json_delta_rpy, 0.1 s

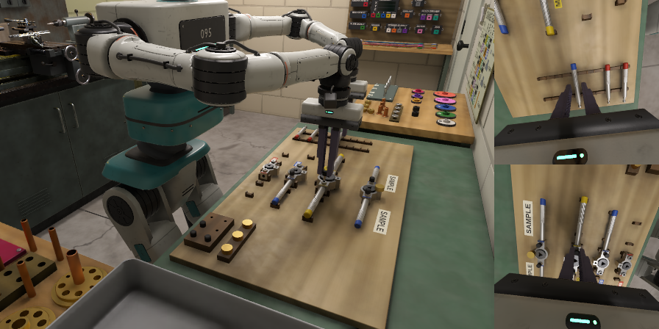R 480 -13 85, 0 0 -100, -100 -1 0, 11. L 435 323 60, 0 0 -100, -100 -2 0, 25. Base. Camera 656 -789 483, -40 80 -45, 89 45 0

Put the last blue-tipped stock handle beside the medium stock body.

{"right": {"position": {"x": -0.2, "y": 0.5, "z": -1.2}, "grip": 0.05}, "left": {"position": {"x": 0.0, "y": 0.1, "z": -3.1}}}
